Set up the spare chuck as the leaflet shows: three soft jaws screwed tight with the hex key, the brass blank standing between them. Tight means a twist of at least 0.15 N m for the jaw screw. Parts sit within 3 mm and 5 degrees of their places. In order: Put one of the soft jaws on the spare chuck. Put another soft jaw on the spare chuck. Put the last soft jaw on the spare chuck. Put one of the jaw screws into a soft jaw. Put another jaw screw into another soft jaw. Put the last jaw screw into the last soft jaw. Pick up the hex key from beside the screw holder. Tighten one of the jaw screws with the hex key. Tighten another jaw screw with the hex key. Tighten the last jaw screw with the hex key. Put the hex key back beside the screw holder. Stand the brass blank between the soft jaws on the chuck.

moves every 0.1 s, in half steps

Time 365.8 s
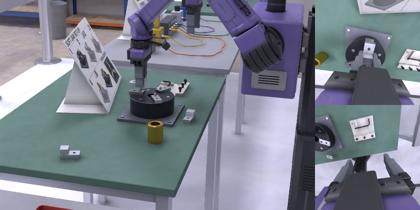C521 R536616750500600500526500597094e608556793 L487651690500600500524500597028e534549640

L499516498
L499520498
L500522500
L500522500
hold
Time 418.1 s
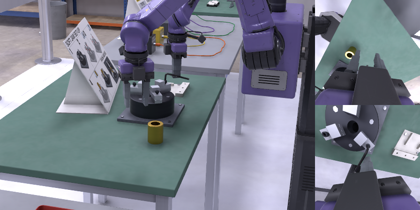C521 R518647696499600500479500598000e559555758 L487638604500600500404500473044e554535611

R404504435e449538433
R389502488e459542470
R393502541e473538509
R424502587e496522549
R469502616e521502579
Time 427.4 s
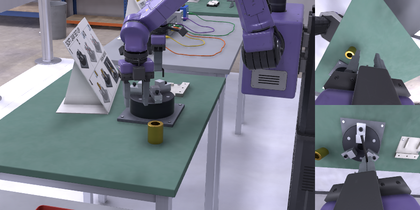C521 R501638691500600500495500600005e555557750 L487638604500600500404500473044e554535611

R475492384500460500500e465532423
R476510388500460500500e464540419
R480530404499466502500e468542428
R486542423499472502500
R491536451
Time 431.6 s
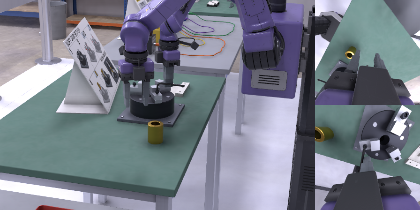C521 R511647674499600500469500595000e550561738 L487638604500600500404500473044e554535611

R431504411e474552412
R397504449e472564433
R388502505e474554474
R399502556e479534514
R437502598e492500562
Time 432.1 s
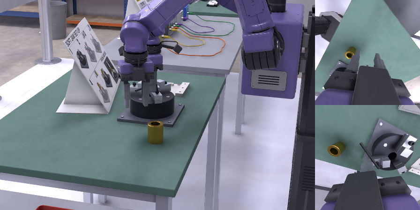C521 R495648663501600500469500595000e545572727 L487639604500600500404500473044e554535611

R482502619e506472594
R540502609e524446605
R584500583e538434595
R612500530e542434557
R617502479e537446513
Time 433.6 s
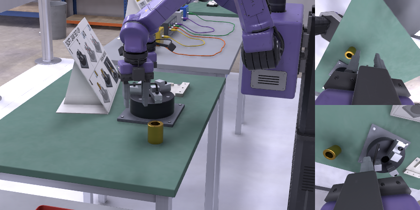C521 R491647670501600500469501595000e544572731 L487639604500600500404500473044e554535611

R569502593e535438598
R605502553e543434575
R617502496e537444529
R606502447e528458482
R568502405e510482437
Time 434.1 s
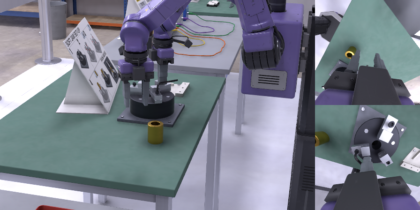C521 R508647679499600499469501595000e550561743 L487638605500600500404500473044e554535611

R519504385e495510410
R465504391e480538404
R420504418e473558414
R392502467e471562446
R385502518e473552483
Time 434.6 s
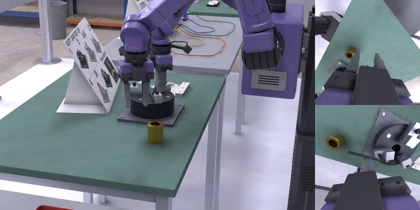C521 R502647661501600500469500595000e547568727 L487639604500600500404500473044e554535611

R409502570e481524530
R446502606e494494570
R501502618e512462598
R551502606e530442606
R594502566e541434584
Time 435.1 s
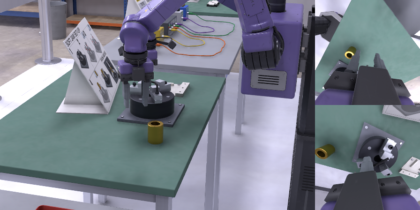C521 R494648678500600499469501595000e546569738 L487639604500600500404500473044e554535611

R617502520e542436549
R610502462e532452498
R586502419e519472454
R535502391e499502418
R486504386e484528403
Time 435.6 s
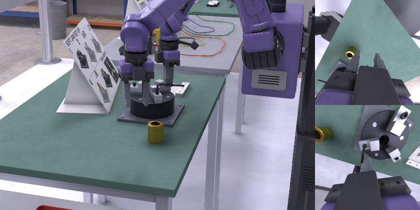C521 R511647672499600500469500595000e551561738 L487638604500600500404500473044e554535611

R434504408e474550410
R402504442e470562427
R394502485e475556459
R408502519e480542487
R432502539
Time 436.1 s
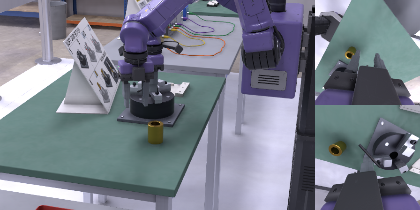C521 R496648661501600500469500595000e545572725 L487639604500600500404500473044e554535611

R456502543
R473502532
hold
hold
R492502508
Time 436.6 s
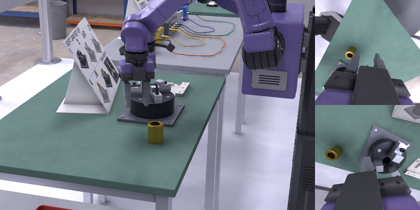C521 R491647666501600499469501595000e544574728 L487638604500600500404500473044e554535611

hold
hold
R497472503
R501448502502504499500
R518448514503514495500
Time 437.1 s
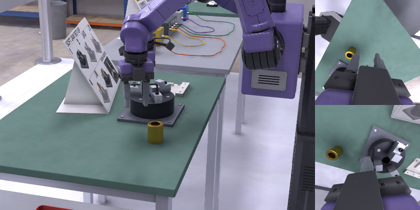C521 R490645666500600499469501595000e545572728 L487639604500600500404500473044e554535611

R538470527504524491520
R541492528504524491500
hold
hold
R504506501
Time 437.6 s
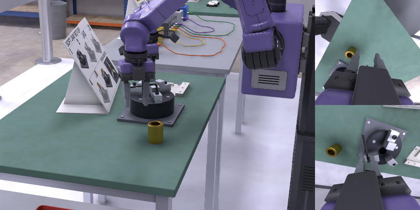C521 R496641670505600501481500598020e547567730 L487638604500600500404500473044e554535611

R502520499e495506505
R504534501
R502538501
R502534501
hold
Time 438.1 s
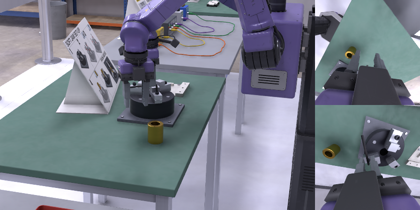C521 R496645670505600501481500598020e546569731 L487638604500600500404500473044e554535611

hold
hold
hold
R500504500500500500480
hold
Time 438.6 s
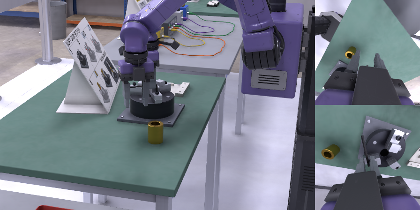C521 R496647670505600501481500598006e546570731 L487639604500600500404500473044e554535611

hold
hold
R501502502499504502500
R501502504498512509500
R502500506497522511500
R500502508498532509500
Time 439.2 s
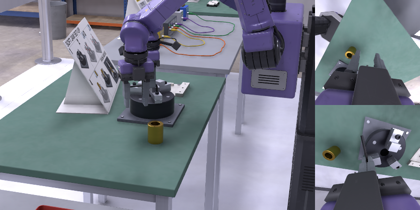C521 R496646670502600500486500599005e547568732 L487638604500600500404500473044e554535611

R500502508501538504500
R500502508502540499500
R500502508502534499500
R500502506500524500500
hold
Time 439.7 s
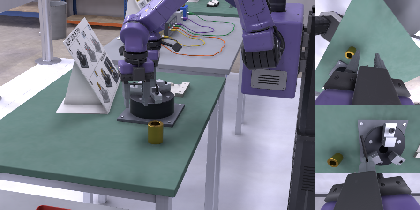C521 R497646671500600500507500600005e549564731 L487639604500600500404500473044e554535611

hold
hold
hold
R500502500501492498500
R499500498501482498500
R499488498499482498500
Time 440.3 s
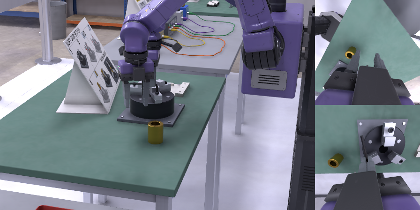C521 R497646671500600500507500600005e549564731 L487639604500600500404500473044e554535611

R495472503500490500500e503494512
R471454531500510500500
R444446561501528502500
R418458588501542502500
R405482602501548502500
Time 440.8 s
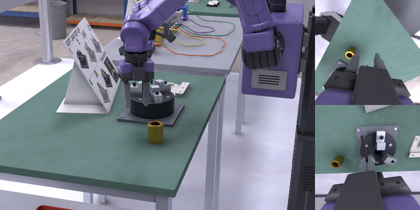C521 R490639678500600500513500599005e549564734 L487638604500600500404500473044e554535611

R410516597500544500500
R425538582501538502500e478536518
R452538554
R475526530501514502500
hold
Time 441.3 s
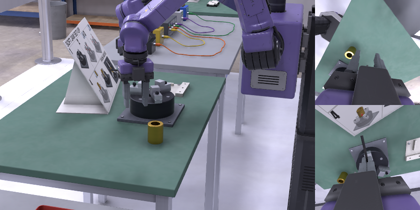C521 R477642692500600500535500594005e545570737 L487639604500600500404500473044e554535611

hold
R500504500
hold
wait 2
R502504499501500502500
R501508498
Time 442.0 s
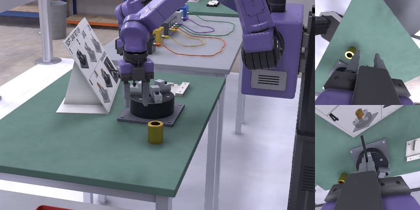C521 R476643693499600500536500593005e545570737 L487639604500600500404500473044e554535611

R502512499
R500516500
R500516500
hold
hold
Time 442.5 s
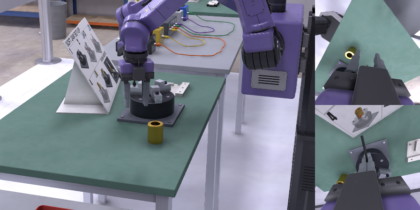C521 R476645693499600500536500593005e545570737 L487638604500600500404500473044e554535611

hold
R500506500500500500514
R500506500500500500512
hold
hold
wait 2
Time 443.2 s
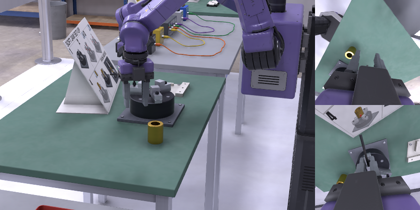C521 R476646693499600500536500593017e545571737 L487639604500600500404500473044e554535611

R500488500
R500464500
R491462490
R476486471
R466520457499500498483
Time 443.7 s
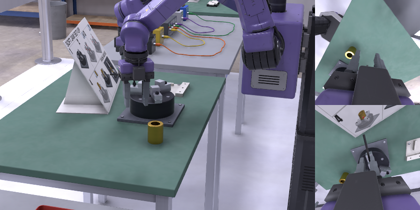C521 R475641691499600500536500593017e545570735 L487638604500600500404500473044e554535611

R463546456
R470546481499500498500
R479534522
R499518565
R527506594e517446587
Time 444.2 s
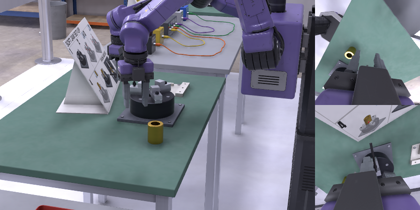C521 R470648692500600500536500593000e542579731 L487639604500600500404500473044e554535611

R566502590500500500500e536418602
R600500562e550406594
R615500513e553412560
R613500459e545430515
R583502418e523460471
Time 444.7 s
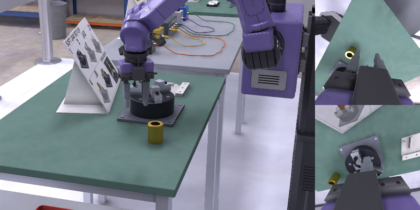C521 R488647698499600500536500593000e549564746 L487638605500600500404500473044e554535611

R536502389e501494434
R481504389e479530414
R430504407e463566408
R399504448e459586424
R386504500
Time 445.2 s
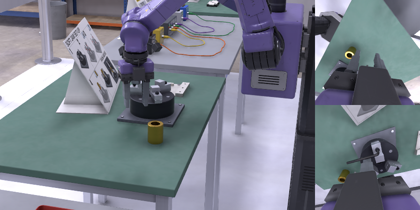C521 R481647681501600501536499593000e545570731 L487639604500600500404500473044e554535611

R402502553
R433502597
R482502617
R535502615e526432605
R582502584
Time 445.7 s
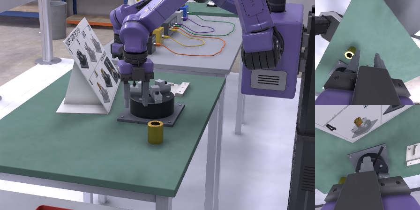C521 R473648698500600500536500593000e543575736 L487639604500600500404500473044e554535611

R613500536
R617500479
R597500429
R555502396e509482448
R502504384e485522421
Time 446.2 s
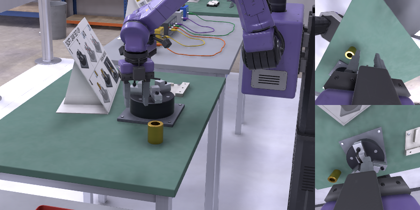C521 R491647691499600500536500593000e550561742 L487638604500600500404500473044e554535611

R448504400e467556416
R407504432e459582416
R390504482e459590441
R391504535
R420504581
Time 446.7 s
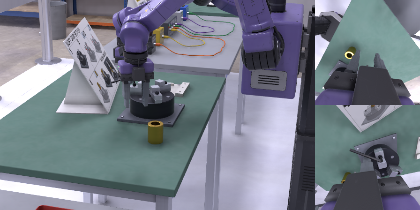C521 R476647682501600500536499593000e543576728 L487639604500600500404500473044e554535611

R462502614
R517502618
R568500598e539414606
R603500553e552406587
R618500501e553416552
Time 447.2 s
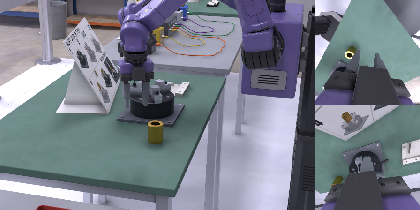C521 R480648701500600500536500593000e546569743 L487638605500600500404500473044e554535611

R604502447e540438504
R572502404e518468458
R521502387e493504427
R466504387e474542410
R422504417e462572413
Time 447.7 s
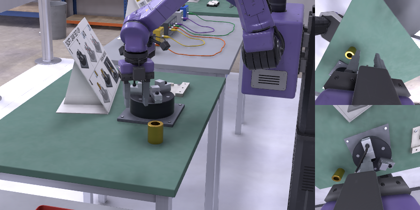C521 R488647684500600501536499593000e548564737 L487638604500600500404500473044e554535611

R390504461e458592428
R388502515e464586460
R407502569e473558501
R447504605e490510548
R497502621e511460588
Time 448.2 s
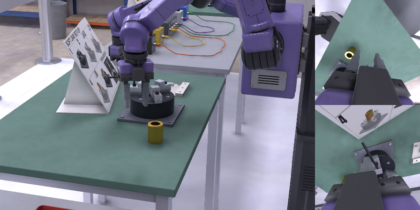C521 R471648690501600500536500593000e542578730 L487639604500600500404500473044e554535611

R549502607
R594500572
R615500519
R615500465e546426519
R584502419e526458474
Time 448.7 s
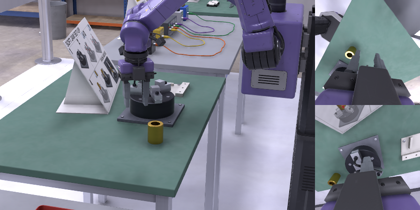C521 R488647698499600500536500593000e549563745 L487638604500600500404500473044e554535611

R541502390e502492437
R486504386e480530416
R435504404e464564410
R403504445e459584424
R385504496e461592446
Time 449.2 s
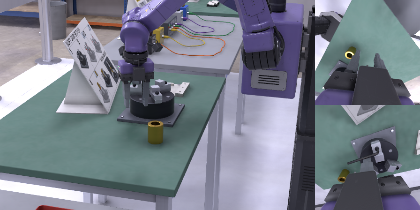C521 R481647681501600501536499593000e546570731 L487639604500600500404500473044e554535611

R397504540e469576477
R423502568
R456502576
R481502569
R496502553
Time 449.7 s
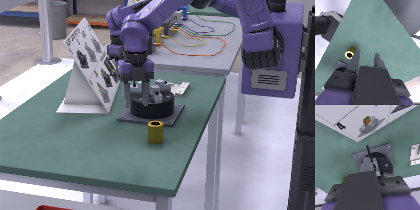C521 R469648692500600500536500593000e541579731 L487639604500600500404500473044e554535611

hold
hold
hold
R499502511
hold
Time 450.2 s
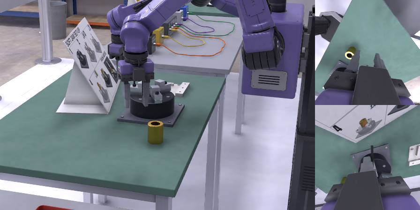C521 R470648694500600500536500593000e542578734 L487639604500600500404500473044e554535611

hold
hold
R497472505
R497448503499500502500
R499448504480502510500
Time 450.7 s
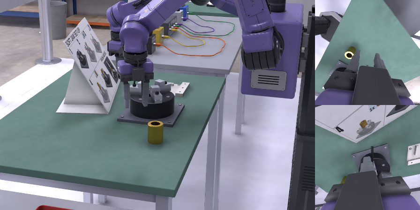C521 R469643694500600499537501593000e542577734 L487639604500600500404500473044e554535611

R509470504459506517520e526448599
R516496506440506522500
R518508505431508527500
R519508507427508528500
R520508505425508529500
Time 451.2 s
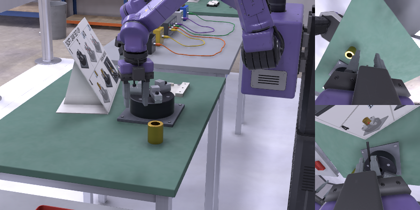C521 R472642695484591462537541583020e548570757 L487639604500600500404500473044e554535611

R520506507425508528500
R521506509425508528500
R520504511425508528500
R517504510429508527500
R506510498447506520500
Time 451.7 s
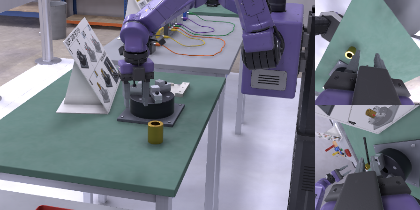C521 R476643697467558426529581551020e556585784 L487638604500600500404500473044e554535611

R495518483
R489520476
R489518474
hold
R498508492498502501480
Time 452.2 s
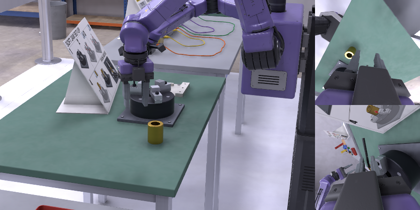C521 R474646693464550422527586543020e556595787 L487639604500600500404500473044e554535611

hold
R500504500500500500500
hold
R500502500502500499500
R502502499503508505500
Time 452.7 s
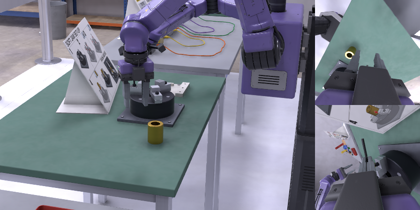C521 R474646693463550422527586543006e556595787 L487639604500600500404500473044e554535611

R504500501505518509500
R505500505505530509500
R506502507503538505500
R506502507500542500500
R506504509499542498500
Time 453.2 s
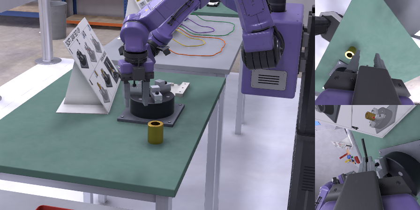C521 R475645694445550433530587539006e557582784 L487638605500600500404500473044e554535611

R506504507499532496500
R503504505
hold
hold
hold
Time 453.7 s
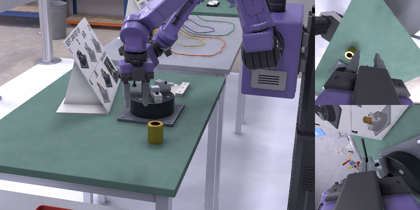C521 R475645695439550439534587536006e557573778 L487639604500600500404500473044e554535611

hold
R501504498499492498500
R499500496499482498500
R499488496
R502478501502484499500
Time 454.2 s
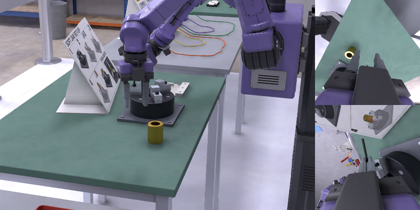C521 R475645694444551435533586539006e557577781 L487639605500600500404500473044e554535611

R518486520518478506500
R534506543537464513500e533488529
R546526562552452517500e538490533
R549538574559446519500
R550542578561446521500
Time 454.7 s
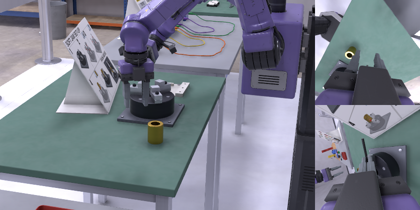C521 R481646702454561436515577562006e563576787 L487639604500600500404500473044e554535611

R552542579563444520500
R552540579563444520500
R550540580565444520500
R550540580565444520500
R549540582565444520500e531470506
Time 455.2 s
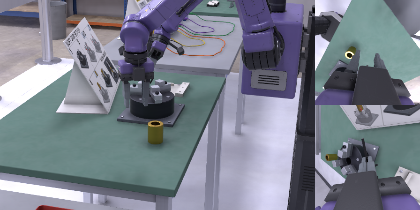C521 R492654718466581453474540588006e569573790 L487639604500600500404500473044e554535611

R549540584563444520500
R548538585563444520500
R547536583563444520500
R545536583565444520500
R545536583565444520500e529464494
